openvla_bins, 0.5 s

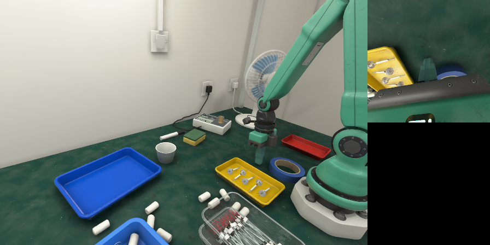R 283 143 689, -1 95 32, 77 -20 60, 0. Camera 409, 6 -91 -41

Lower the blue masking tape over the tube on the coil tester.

143 104 102 94 138 112 86
